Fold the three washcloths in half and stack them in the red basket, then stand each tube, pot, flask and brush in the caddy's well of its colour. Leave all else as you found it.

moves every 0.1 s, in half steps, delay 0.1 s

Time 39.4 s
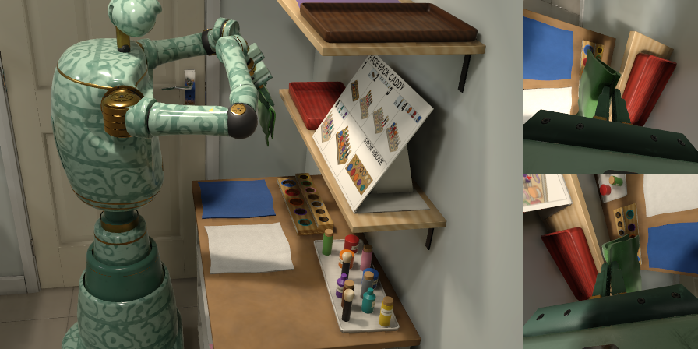C529 R514674679559580510421560488004e490657607 L508673721559580509579440512007e460657781

R514434502502502480500 L514434502502500478500
R514438502502500478500 L516438504504500478500
R514442502504500478500e494466496 L516442502504500480500
R516446502504500478500e496472498 L516446502504500480500e496478500
R518450500502500480500e498488502 L516450502502500480500e498482498
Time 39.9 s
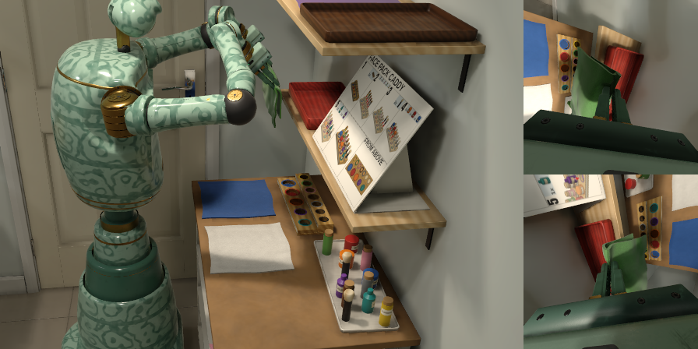C529 R518658679573568511433574490004e489648607 L512657722573568511567426510007e459651780

R518458502502500480500 L518458502502502480500e500498500
R522464502504502480500 L522464502504502480500
R528470503504502484500 L528470505502500484500
R534476503502500488500 L534476505502500490500
R544480505500500492500 L544480505502500492500
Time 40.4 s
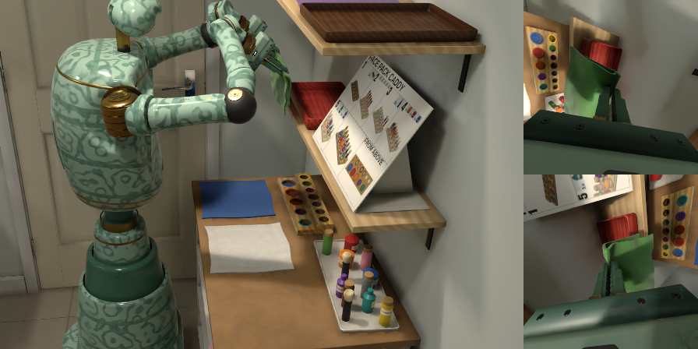C529 R525649680582556512444583492004e490650609 L519648723582556512556417508006e461652778

R554482507500500492500 L554482505
R562482507502500492500 L560484507500500494500
R564484507502500492500 L562486507500500492500
R562488507502500492500 L560488507500500492500e517528470
R558490507502500492500e503528524 L558490507502500492500e515528470
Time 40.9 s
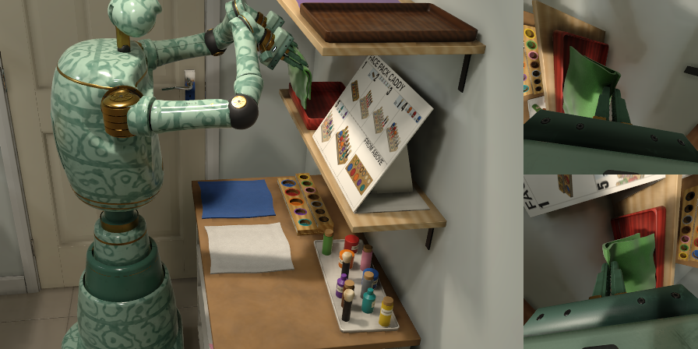C529 R541645682584552512448585493004e491656615 L535644725584552513551415508006e465658771

R552496505e502526522 L552496505e513520476
R548498507 L548498505
R546500507 L544500505
R544500507 L542500507
R542502507 L542502507
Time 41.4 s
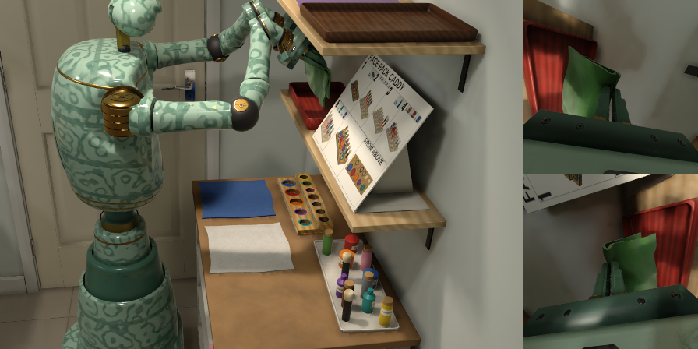C529 R554645684585551513450586493004e491658619 L548644727585550513550414507006e467660766

R542504507 L542504505
R542506507 L542506507
R540506507 L540506507
R538508507 L538508505
R538510507 L538510507
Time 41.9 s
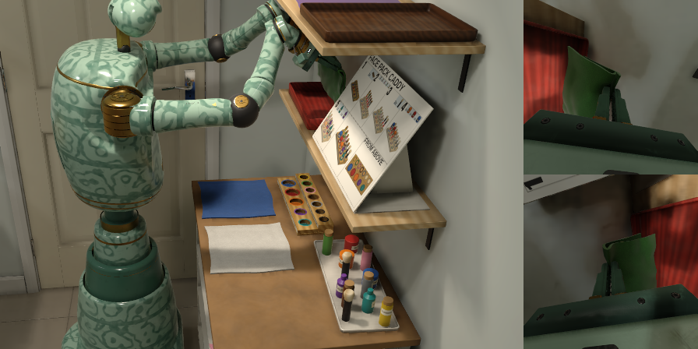C529 R566647685585551513450586493004e491657623 L559646728585550513550414507006e469659762

R538514507 L538512507
R536516507 L536514505
R534518507 L534516507
R532518507 L530516505
R518512504 L518510502
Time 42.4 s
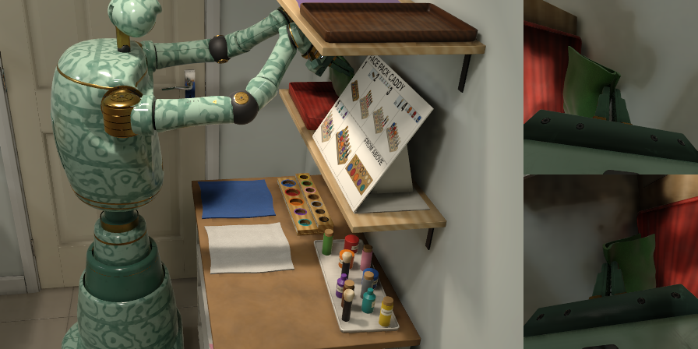C529 R575652687585550513450586493004e491657628 L569651730585550513550414507006e470658758

L506504500
R498498500
hold
L498498500
hold
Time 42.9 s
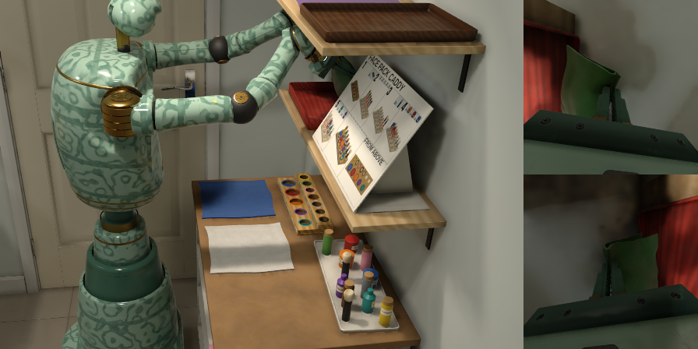C529 R576652687586550513450586493004e491657628 L570651730586550513549413507006e470658757

hold
hold
R496496500 L496498500
hold
L498498500
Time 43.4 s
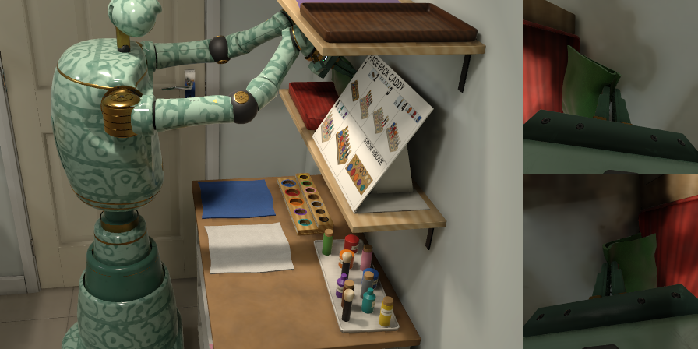C529 R576652687586550513450587493004e491657628 L570651730586550513549413507006e470658758

hold
hold
hold
hold
hold
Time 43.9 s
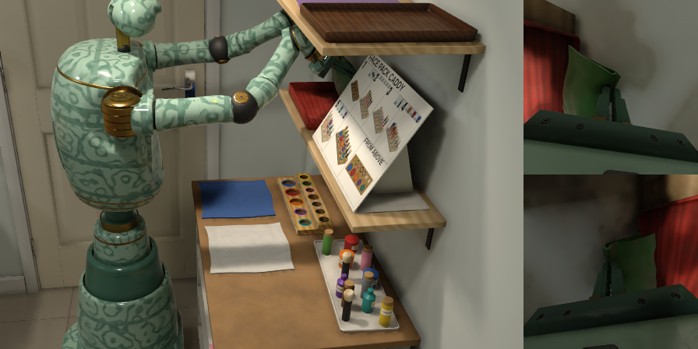C529 R576652687586550513450586493004e491657628 L570651730586550513549413507006e470658757

hold
hold
hold
hold
hold
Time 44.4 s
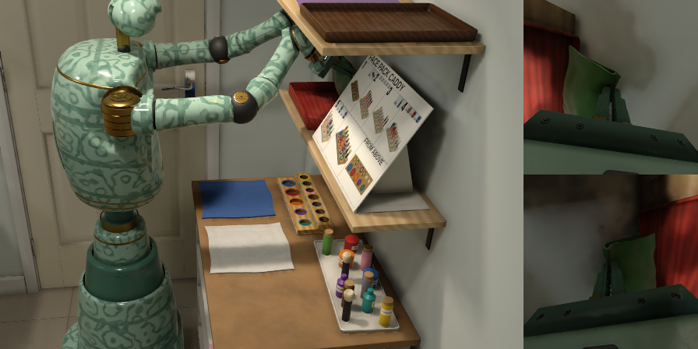C529 R576652687586550513450586493004e491657628 L570651730586550513549413507006e470658757

hold
R502508500500500500500 L500508498500500502500
R504518498500500502500 L502516498498500504500
R504522498498500504500 L504522498498500504500
R502520498498500504500 L502520498500500504500
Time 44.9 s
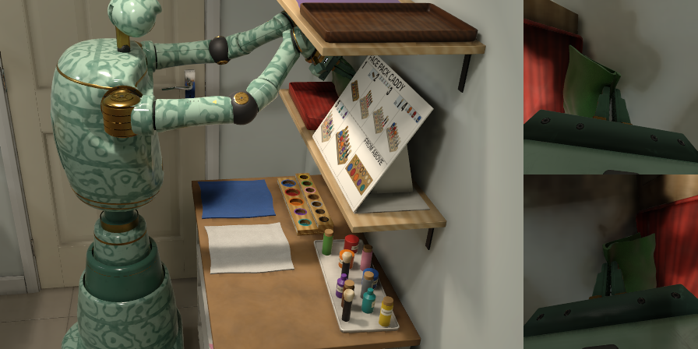C529 R577655687585552512449586492004e491658628 L570654730585552512551415508006e470659757

R498518498500500504500 L498520498500500504500
R498518498500500504500 L496518498500500504500
R496518498500500506500 L496518498498500506500
R494518498498500506500 L494518498498500506500
R490518498498500506500 L490518498500500506500
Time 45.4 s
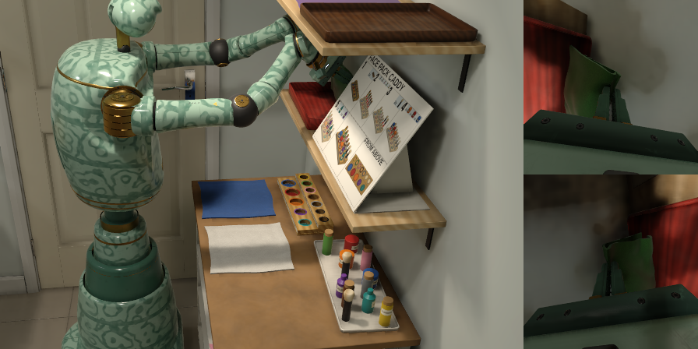C529 R577660687582556512445583492004e491660628 L570660729582556512555417509006e470661757

R486516498500500506500 L486516498500500506500
R484516498500500506500 L484516498500500506500
R482516498498500506500 L482516498500500508500
R482516498498500508500 L482518500498500510500
R482516498498500510500 L482516498498500510500
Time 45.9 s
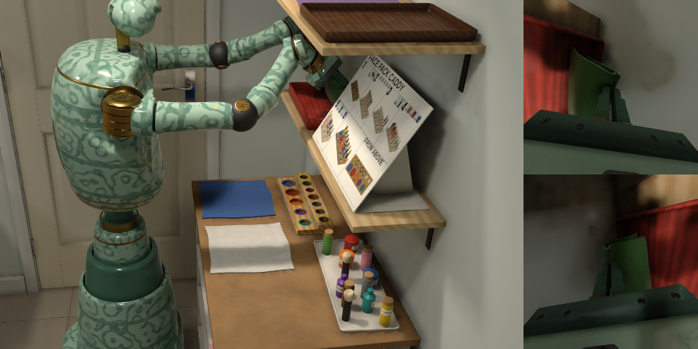C529 R573665686579560511440580491004e491663627 L566664729578561511560421509006e470664758

R480518498498500512500 L480518498498500510495
R478518496498500512500 L480518496498500512500
R478518496498500512500 L478518498498500512500
R478516496500500512500 L478516496500500510500
R484510498 L484510498500500506500
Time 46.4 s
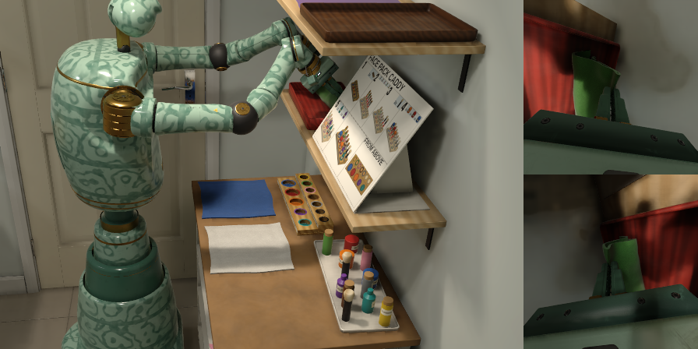C529 R568670685572568511433573490004e491665626 L561669728572568511568427510004e470666759

hold
hold
hold
hold
R492506498498500508500 L490506500500500508500
R484512498496500514500 L482514498498498514500
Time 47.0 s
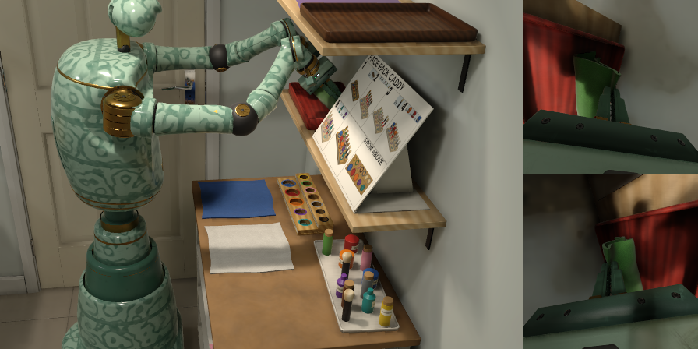C529 R566671685570570510430571489004e491665626 L560670728570570510570429510004e470666759

R480516498498498516500 L480516496498498516500
R480516498498498516500 L480516496498498518500
R480518496498498518500 L480516498498498518500
R480516498496500518500 L480516498498498518500
R482516498496500518500 L478518498496498518500
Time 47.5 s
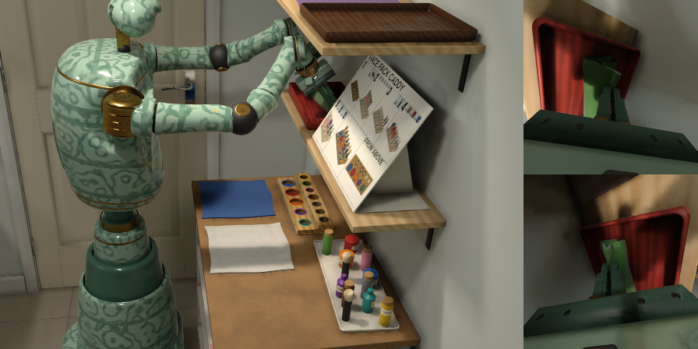C529 R561676684559580509421560487004e491665627 L555675727559580510579441513004e470665757

R482516498496498518500 L478516498496498518500
R480516498498498520500 L478516498498498520500
R480516498498498520500 L478514496498498520500
R480514498496498520500 L478514498496498520500
R482514498496498520500 L480514498496498518500
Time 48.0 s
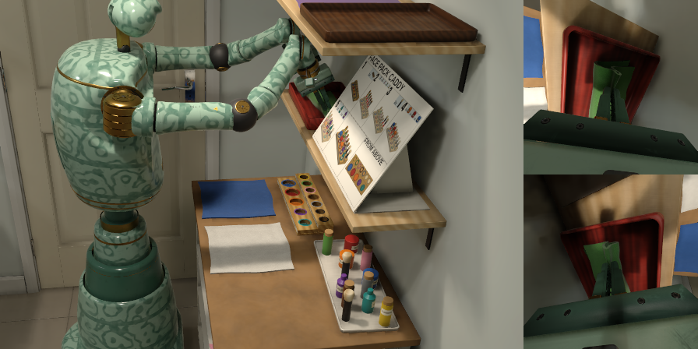C529 R557680684544589508412545484004e491663630 L549679726544589508588455516004e471664755

R482512498496498518500 L480514498498498518500
R484512498496500518500 L480512496498500520500
R484512496496500520500 L482510498496500520500
R484512498496498520500 L484510500496498518500
R486510498496498518500 L484510500498498520500
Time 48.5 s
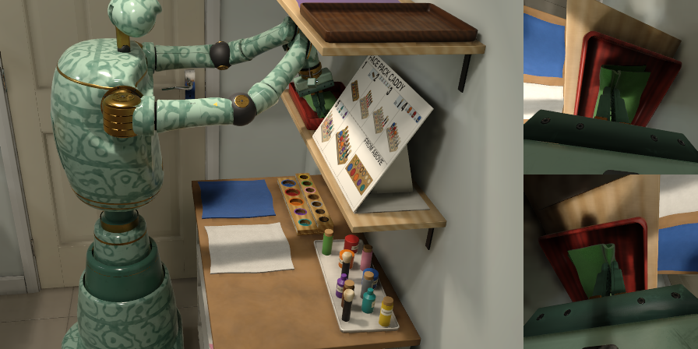C529 R553684683528596505406528482004e490661635 L545683726528596505594471518004e471662752

R486508498496500518500 L484510498498498518500
R490504498498500512500 L490504498498498512500
hold
L498498500
hold
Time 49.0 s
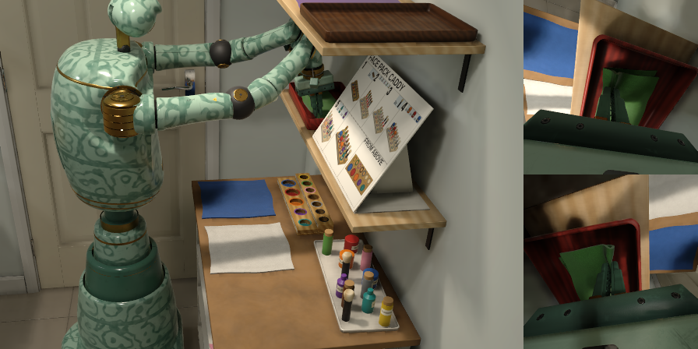C529 R551685683520598503404520481004e489658638 L543684725520598504596480519004e472659749

hold
hold
R500500498
R500502498
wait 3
R498500500500500500516 L498500500500500500516
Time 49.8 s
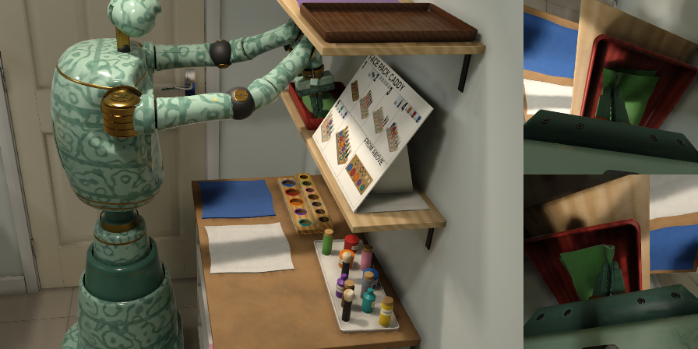C529 R551685683520598503404520481004e489659638 L543684725520598504596480519004e472659749

hold
hold
hold
hold
hold
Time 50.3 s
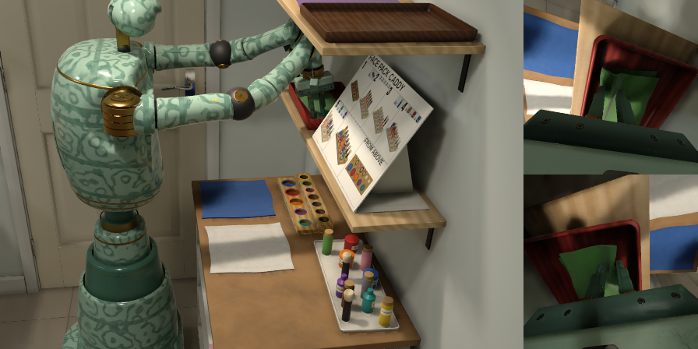C529 R551685683520598503404520481020e489659637 L543684725520598504596480519020e472660750

R498494500 L498494500500500498500
R498488500502500498500 L498488500
R498482500502500496500 L498482500500502496500
R496480498502500496500 L496478498500502496500
R494476500500500496503 L494476498500500496503
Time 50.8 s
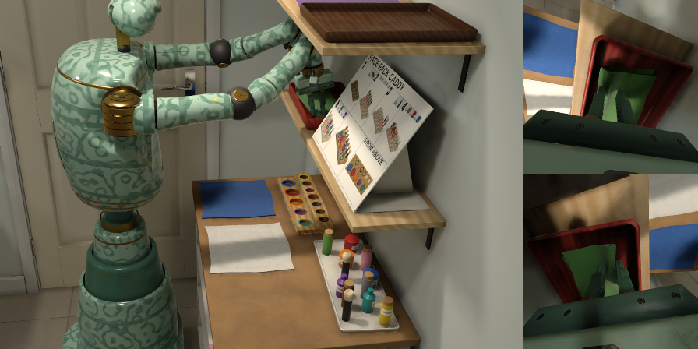C529 R551682683522597504404522482020e489658636 L543681725522597504596478518020e471659750

R494474500500500496500 L492476500502500496500
R492474500502500494506 L492474500502500494503
R488472498502500490500 L490472500502502490500
R486468496502502486505 L488468498502502486505
R482464496502502484500 L482466498502502484500
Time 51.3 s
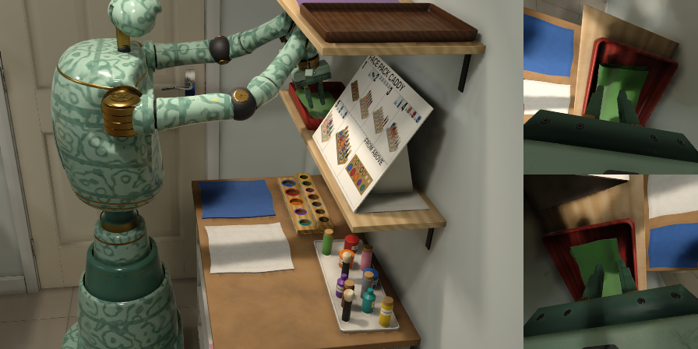C529 R549675682530595505406530482031e490657632 L541674725530595505594470517031e471657754

R476462495504502484504 L478464498502502484504
R470460495504502486500 L476462497502502486500
R476470495502502490500 L480468496502500490500
R488484498500500494500 L488484498502500494500
L496496500
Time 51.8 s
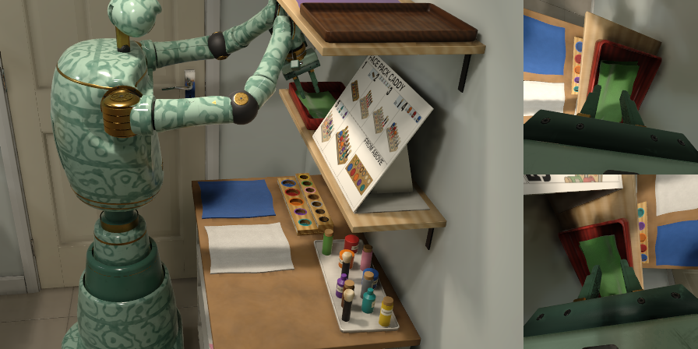C529 R543667682541591507410541485035e491656625 L536666724541591507590459515035e469656761

hold
hold
hold
hold
R498498500
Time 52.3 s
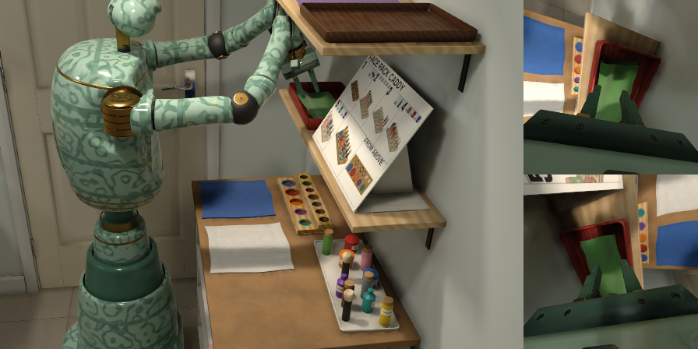C529 R544667682540591507410541484035e491656625 L536666724540591507590459515035e469656761

R498498500
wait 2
R470500491500500502503 L472500491498500500503e491484524
R442502485500500502505 L444504485498500502505e481474546
R428506478500500502500 L430508481e481478544
R431514475498500504500 L432514477500500504500e485484530
